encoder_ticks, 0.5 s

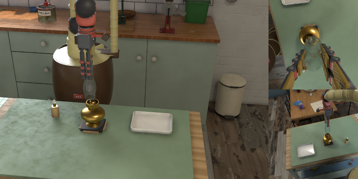R joints -13 11 17 88 0 64 111, 594 131 299, -1 0 -100, 99 -15 -1, 37. Torso joints 257. Camera 1862 339 914, -88 -1 -48, -2 100 2
1902,2178,2244,3044,2049,2777,3316,37,257

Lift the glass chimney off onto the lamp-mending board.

1950,2321,2248,2931,2051,2740,3493,26,257
